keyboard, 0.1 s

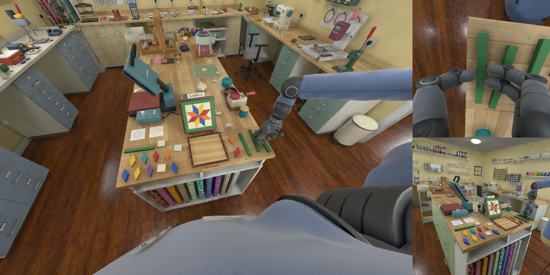R 354 691 502, 0 100 0, -97 0 -25, 21, tips 0 -22 159, 15 21 160, -15 21 160. Base. Head -12 52. Camera 714, 0 80 61, 100 0 0

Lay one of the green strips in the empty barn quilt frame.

> f3 x2 index 0 -1 -1 middle 0 -1 -1
